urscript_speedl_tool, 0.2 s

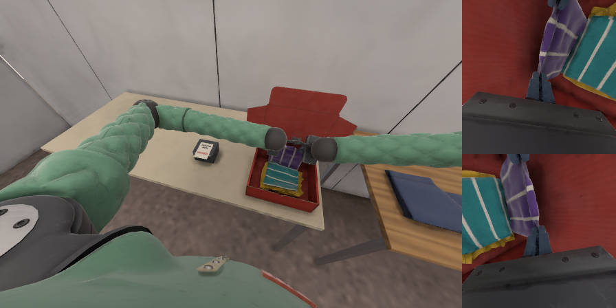R 334 540 489, 8 74 66, 22 -66 72, 3. L 217 541 524, 31 75 59, -23 66 -72, 3. Base. Head 17 49. Camera 715, 0 76 65, 100 0 0

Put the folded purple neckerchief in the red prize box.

speedl(in_tool([0.005, -0.061, -0.040, 0.00, 0.00, 0.00]), a=5) # right
rq_move(246) # right
speedl(in_tool([0.006, 0.062, -0.040, 0.00, 0.00, 0.00]), a=5) # left
rq_move(246) # left
set_base([0.000, 0.000, 0.00])
set_head([0.00, 0.00])
